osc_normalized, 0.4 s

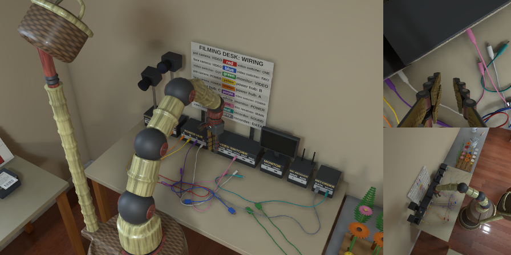R 694 49 968, 0 1 -100, -47 -88 -1, 24. Base. Camera -596 -626 2271, 66 41 -63, 52 -85 -1

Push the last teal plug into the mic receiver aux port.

[-0.103, -0.603, 0.093, -0.001, 0.002, -0.751, 0.64, 0.000, 0.000, 0.000]
